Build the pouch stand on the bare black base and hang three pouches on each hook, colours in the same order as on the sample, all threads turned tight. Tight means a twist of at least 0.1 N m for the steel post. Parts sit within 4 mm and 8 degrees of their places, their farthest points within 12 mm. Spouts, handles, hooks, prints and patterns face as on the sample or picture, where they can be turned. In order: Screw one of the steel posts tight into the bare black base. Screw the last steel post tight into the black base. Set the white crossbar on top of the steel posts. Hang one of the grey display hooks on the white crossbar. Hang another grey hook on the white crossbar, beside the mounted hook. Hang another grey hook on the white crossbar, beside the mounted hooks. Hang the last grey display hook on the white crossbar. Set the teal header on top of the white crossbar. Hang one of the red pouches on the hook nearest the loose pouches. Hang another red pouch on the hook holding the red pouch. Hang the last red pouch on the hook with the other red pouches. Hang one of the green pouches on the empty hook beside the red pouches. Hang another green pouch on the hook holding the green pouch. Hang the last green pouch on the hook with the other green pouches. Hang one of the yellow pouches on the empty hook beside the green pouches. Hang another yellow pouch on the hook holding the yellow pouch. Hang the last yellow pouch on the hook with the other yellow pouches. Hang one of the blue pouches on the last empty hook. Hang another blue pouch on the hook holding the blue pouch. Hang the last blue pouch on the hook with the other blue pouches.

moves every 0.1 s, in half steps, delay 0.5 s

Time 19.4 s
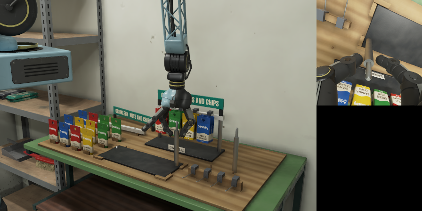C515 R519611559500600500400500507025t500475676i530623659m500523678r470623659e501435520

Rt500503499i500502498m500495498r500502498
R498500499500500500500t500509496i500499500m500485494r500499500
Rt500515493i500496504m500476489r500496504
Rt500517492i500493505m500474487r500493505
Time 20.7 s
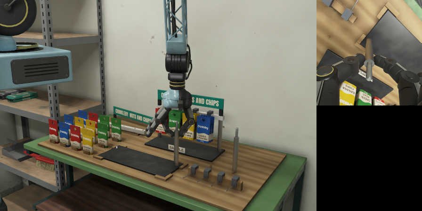C515 R519612559500600500402500518013t500481676i530608670m500517677r470608670e500435522

R497500500500610500500
R497500500500610500500e469500540
R496498502500608500500t500518492i500497501r500497501
R498500503499608502500
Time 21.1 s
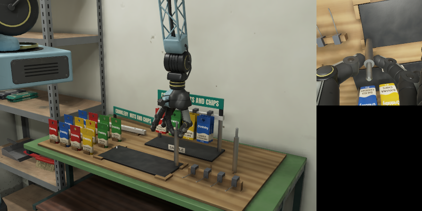C515 R519612559500600500447500585013t500481676i530605672m500517677r470605672e494434530

R498500503500610500500i500497501r500497501
R498498503500610500500i500496502r500496502
R498500503500610500500i500495502r500495502
R498500503500610500500
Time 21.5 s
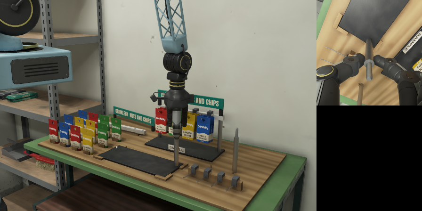C515 R519612559500600500528500596013t500481676i530602673m500517678r470602673e488433538

R499498502500608500500
R499500502500608500500
R500500503500610500500e456514547
R500498503500610500500
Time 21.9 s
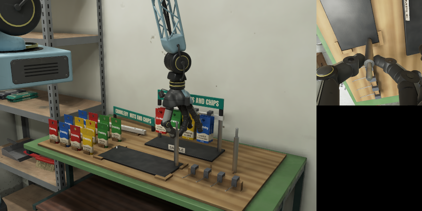C515 R519612559500600500590500544013t500481675i530598675m500517678r470598675e482434545

R500500503500606500500
R500500503500602500500
R499498502500596500500
R500500500500592500500
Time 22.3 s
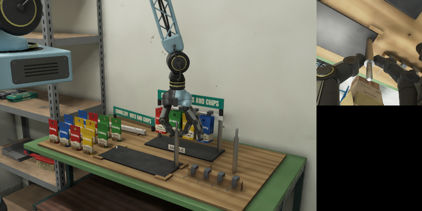C515 R519612559500600500593500463013t500481675i530595676m500517678r470595676e474436554

R500500500500590500500
R500498500498590499500e460524535
R500500500498588499500
R500500500501588498500
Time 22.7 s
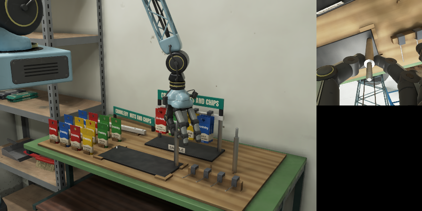C515 R519612559500600500531500405013t500481675i530595676m500517678r470595676e466440562

R500500500501588498500e470520525
R501500498500586500500
R500498500500584500500e461528531
R498500499500584500500e460536533
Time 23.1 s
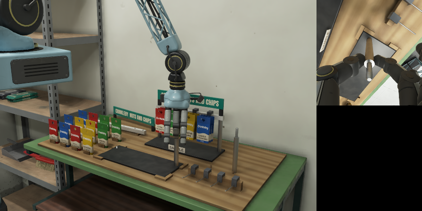C515 R519612559500600500472500404013t500481675i530595676m500517678r470595676e458445569

R498500499500560500500e467530526
hold
R498498499500504500500
hold
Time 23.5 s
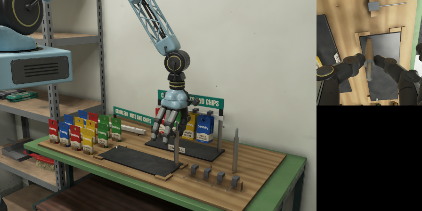C515 R519612559500600500419500442013t500481675i530595676m500517678r470595676e452450575

hold
Rt500516493m500476489
R498500499500492500500t500507497m500489496
R498500499500460500500t500499500m500500501e529470476
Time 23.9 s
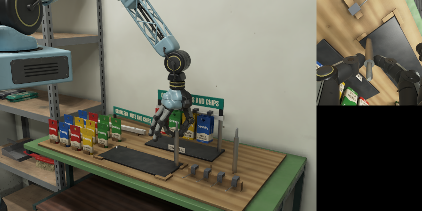C515 R519612559500600500404500473013t500481675i530595676m500517678r470595676e447454578

R500498500500428500500m500501500
R501500498500416500500
R500500500500414500500t500500499m500501499
R499500502500414500500t500499500m500501500
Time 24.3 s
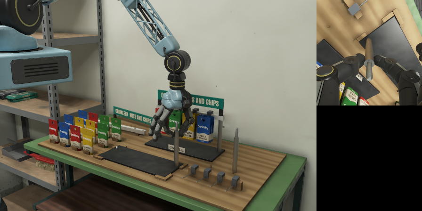C515 R519612559500600500404500471013t500481675i530595676m500517678r470595676e448454578

R500500500500414500500t500496500m500504500
R501500498500414500500
R500500500500412500500t500498500i500504498r500504498
R499498502500410500500t500499500i500515492r500515492e530480472
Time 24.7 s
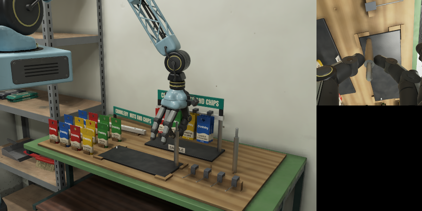C515 R519612559500600500436500423017t500479676i530595676m500519678r470595676e455448572

R500498500500410500500i500520488r500520488
R500500500502406501500i500519488r500519488
R500500500500402503500i500515489r500515489
R501500498499398502500
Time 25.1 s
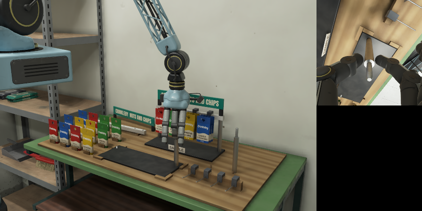C515 R519612559500600500496500400024t500476676i530596676m500522678r470596676e462443566

R500498500500394500500t500499500i500506495r500506495
R500498500500390500500i500504497r500504497
R500500497500390500500
R498500499502392501500
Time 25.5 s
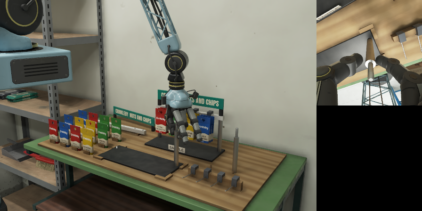C515 R519612559500600500563500422024t500475676i530618662m500523678r470618662e469439559

R500498500502392501500
R501498498500392500500e528496468
R501500498500392500500
R500500500499390502500
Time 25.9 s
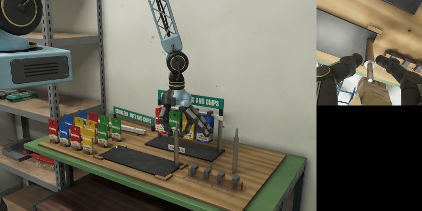C515 R519612559501600499600499494025t500475676i530625657m500523678r470625657e478435550

R500500500499390502500
R500500500500392500500
R500500500500392500500
R500500500500392500500
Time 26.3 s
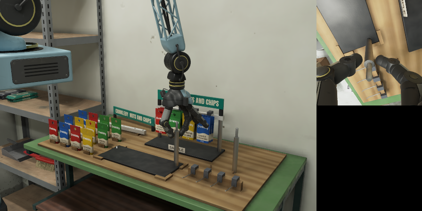C515 R519612559501600500572500569025t500475676i530625657m500523678r470625657e485434542

R500500500500392500500
R500500497500392500500
R500500497500392500500
R500500500500390500500e528506464
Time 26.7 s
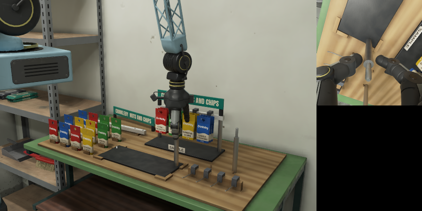C515 R519612559500600500497500600025t500475676i530625657m500523678r470625657e490434535

R500500500500390500500
R500500500500392500500
R501500498500396500500t500501500m500499500e531512456
R500500500500428500500t500504500m500496500
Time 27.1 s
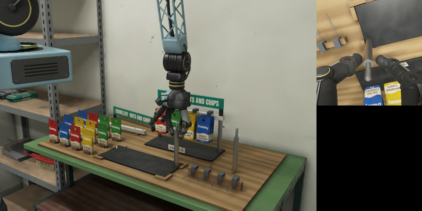C515 R519612559500600500424500565025t500475676i530625657m500523678r470625657e496434528

R500500500500470500500t500505500m500495500
Rt500505500m500495500
Rt500505500m500495500
Rt500501500m500499500
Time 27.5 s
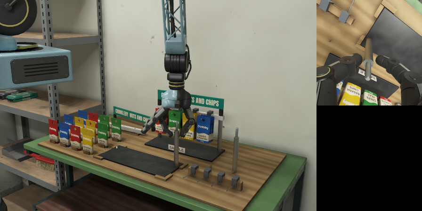C515 R519612559501600500401501489025t500475676i530625657m500523678r470625657e502436519

Rt500505498i500499501m500491497r500499501
Rt500512495i500495504m500481492r500495504
Rt500518492i500491507m500473487r500491507
R500500500500502500500i500492506
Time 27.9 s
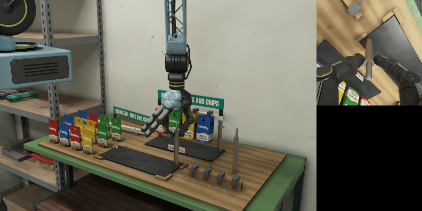C515 R519612559501600500403501475016t500479676i530625657m500518678r470625657e503436517

R500498500500536500500t500518493i500492506m500474488r500492506
R500498500500582500500i500492505r500492506
R500500500500606500500i500492505r500492505
R500498500500610500500i500492505r500492505
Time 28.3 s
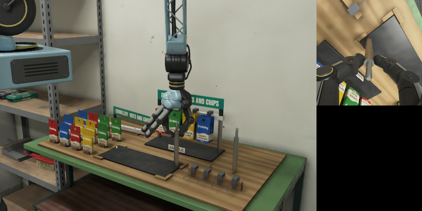C515 R519612559501600500403501476013t500480675i530620661m500516678r470620661e503436517

R500498500500610500500i500492505r500492505e468492541
R498500499500610500500i500492505r500492505
R498500499500610500500i500492504r500492505
R498500499500610500500i500493504r500494503
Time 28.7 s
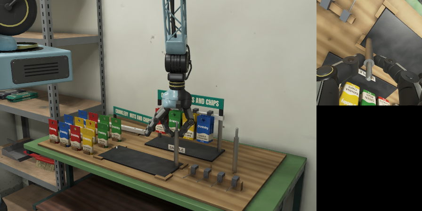C515 R519612559500600500403500526013t500480675i530610668m500516677r470610668e500435523

R498500499500608500500
R498500499500608500500i500496502r500499500
R497500500500610500500r500498500
R497500500500610500500
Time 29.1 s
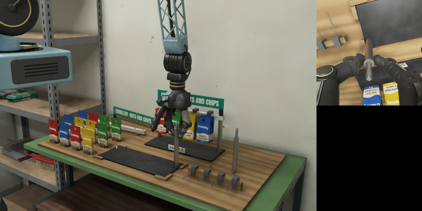C515 R519612559500600500454500589013t500480675i530601674m500516678r470601674e494434531

R497500500500608500500e468502538
R497500500500608500500
R496500502500610500500
R496500502500610500500
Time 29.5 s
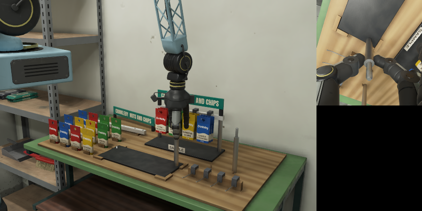C515 R519612559500600500535500594013t500481675i530595676m500516678r470597675e488434537

R498500503500608500500
R498500503500608500500
R499500502500594500500
R499500502500576500500
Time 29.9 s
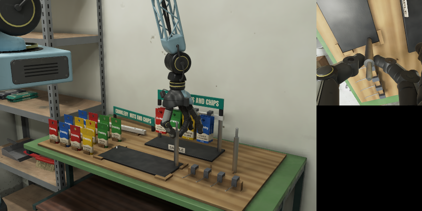C515 R519612558500600500593500537013t500481675i530594677m500516678r470595676e482435545

R499500502500566500500
R499500502500564500500
R500500503500564500500e471512531
R500498503500564500500
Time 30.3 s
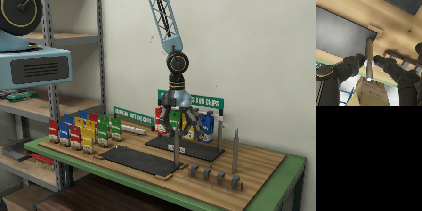C515 R519612558500600500592500460013t500481675i530594677m500517678r470595676e475436553

R499500502500564500500
R500500500500566500500
R502498501500566500500
R502498501500564500500
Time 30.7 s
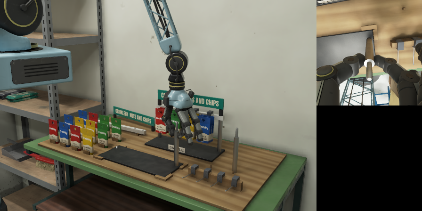C515 R519612559500600500556500417013t500481675i530594677m500517678r470595676e469439559

R500500500500564500500e473516525
R500500500500564500500
R500498500500564500500
R500498500500566500500
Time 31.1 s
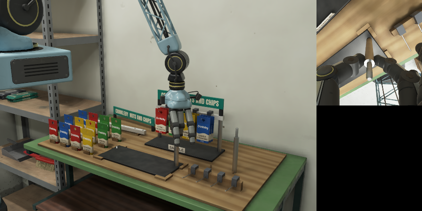C515 R519612559500600500509500400013t500481675i530594677m500517678r470595676e464442564

R500500500500566500500
R500498500500564500500e476518520
R500498500500564497500
R500498500500566497500
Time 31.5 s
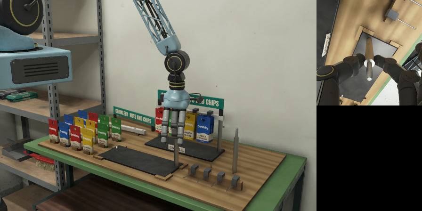C515 R519612559500600500466500406013t500481675i530594677m500517678r470595676e458445569

R501498498500566500500
R501498498500564500500
R501498498500542500500
R498498499500516500500
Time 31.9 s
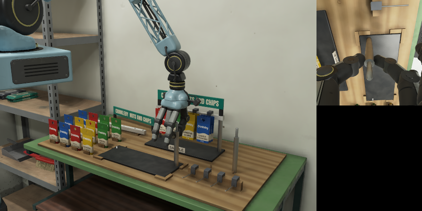C515 R519612559500600500426500433013t500481675i530594677m500517678r470595676e453449573

hold
hold
Rt500510496m500483493
R500498497500492500500t500502499m500497499
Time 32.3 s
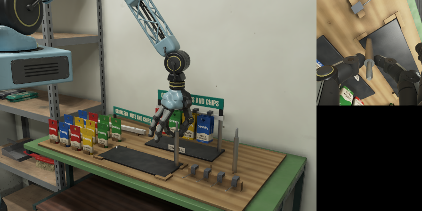C515 R519612559500600500404500471013t500481676i530594677m500517678r470595676e451451576

R500500497500462500500t500499500m500501500e530474475
R500500497500432500500
R502498497500416500500t500500499m500501500
R501498498500412500500t500499500
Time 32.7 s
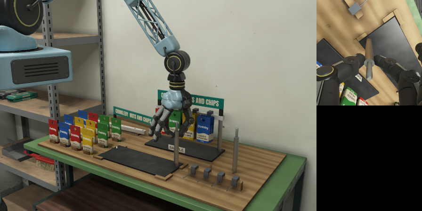C515 R519612559500600500404500472013t500481676i530594677m500517678r470595676e451451576

R497500500500412500500t500496500m500504500
R500500500500410500500t500496500
R501500498500410500500i500502499r500502499
R501500498499408502500t500499500i500516491r500514493
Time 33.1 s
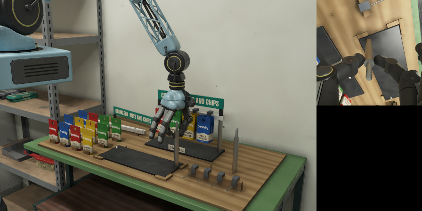C515 R519612559500600500431500428017t500479676i530594677m500519678r470595676e457446570

R500498500500404503500i500522487r500517491
R500498500502398501500i500522486r500520488e539482462
R498500499500394500500i500514490r500515489
R497500500500392500500i500509493r500511491
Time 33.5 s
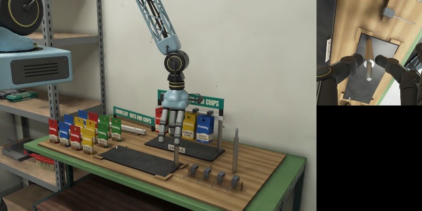C515 R519612558501600500483500401024t500475676i530595677m500522678r470595675e465441563

R499500502500392500500i500506495r500507494
R501500498500392500500
R501500498499390502500
R500498500500390503500r500501499
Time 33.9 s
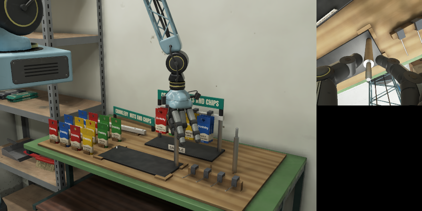C515 R519612558500600500556500417025t500475676i530618662m500523678r470617663e472437556

R500498500502392501500
R501500498500392500500
R500500497500392500500
R500500500500392500500
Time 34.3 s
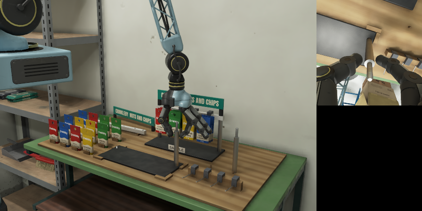C515 R519612558501600499599499486025t500475676i530624658m500523678r470624657e480435547

R501500498500392500500
R501500498499392502500
R500500500499392502500
R500500500500390500500
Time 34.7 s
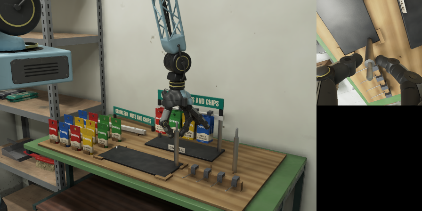C515 R519612559500600500577500564025t500475676i530624657m500523678r470624657e487434539

R500500500500390500500
R498500499500392500500
R500500500502392501500
R500500500502392501500
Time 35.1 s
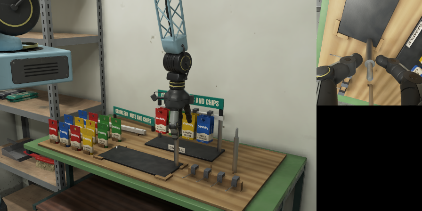C515 R519612559500600500495500600025t500475676i530624657m500523678r470624657e492434533

R501498498500392500500
R500500500500392500500
R499500502500392500500
R500500500500412500500t500503500m500496500
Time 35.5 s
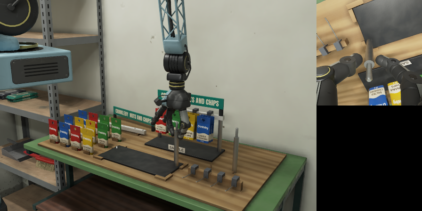C515 R519612559500600500429500571025t500475676i530624657m500523678r470624657e498435524

R501500498500454500500t500505500m500494500
hold
R499500502500500500500t500505500m500494500
Rt500502499m500496498
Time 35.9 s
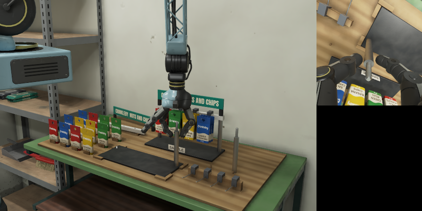C515 R519612559500600500401500487025t500475676i530624657m500523678r470624657e505437514

Rt500508497i500496503m500486494r500496504
R500500500t500514494i500493506m500477489r500493506
Rt500517493i500492506m500473487r500493506
Ri500492506r500492506
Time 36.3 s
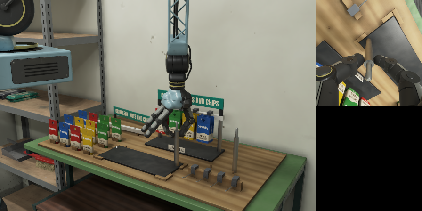C515 R519612559500600500403500475016t500479676i530624657m500518679r470624657e507438511

Rt500517493i500492506r500492506
Ri500492505r500492506
R500496500i500492505r500492505
Ri500492505r500492505
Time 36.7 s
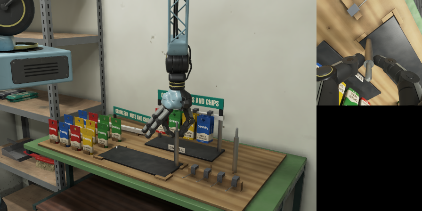C515 R519612558500600500403500475013t500480675i530618662m500516678r470619662e507439512

Ri500492505r500492505
Ri500492505r500492505
Ri500493504
R500496500500502500500
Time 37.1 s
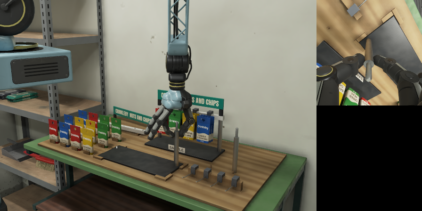C515 R519612558500600500403500475013t500480675i530608669m500516678r470610669e507439511

R500496500500526500500
R500496500501554498500
R499496502501566498500
R499496502500568500500
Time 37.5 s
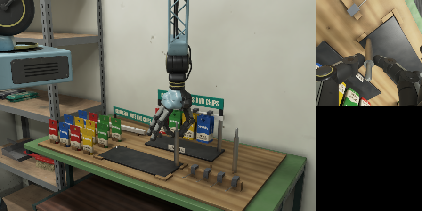C515 R519612558500600500403500475013t500480675i530599675m500516678r470600674e507439511

R499496502500568500500
R497496500500568500500
R497496500500568500500
R499496502500568500500
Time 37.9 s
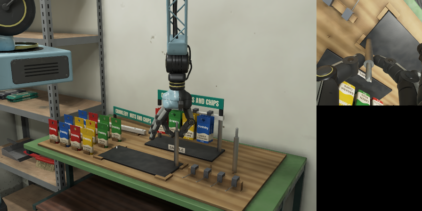C515 R519612559500600500400500508013t500480675i530597676m500516678r470599675e504437516

R499496502500568500500
R497496500500568500500
R499496502500568500500
R499496502500568500500
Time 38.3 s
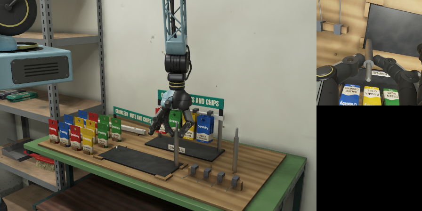C515 R519612559500600500418500557013t500480675i530597676m500516678r470599675e500435522

R499496502500568500500
R499496502500568500500
R498496503500568500500
R498496503500566500500
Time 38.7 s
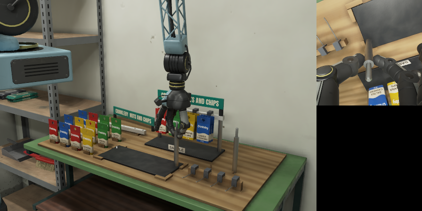C515 R519612559500600500457500590013t500480675i530597676m500516678r470599675e496434527

R499496502500566500500
R499496502500568500500
R499496502500568500500
R498496503500568500500
